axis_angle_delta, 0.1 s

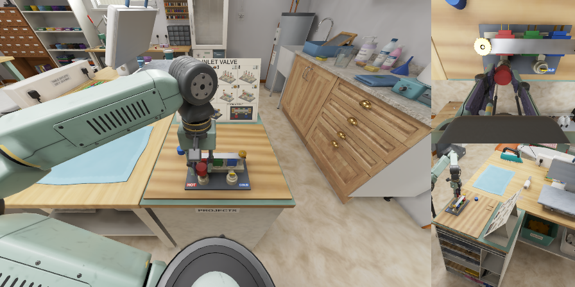R 502 41 97, 0 1 -100, 0 -100 -1, 31. Base. Head 0 43. Camera 239 0 435, 73 0 -68, 0 -100 0

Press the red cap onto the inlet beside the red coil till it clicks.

position: 0.1 -0.3 -0.5; rotation: -0.89 -0.45 0.05 0.3; gripper: 0.0
base: 0.0 0.0 0.0
head: -0.1 0.0
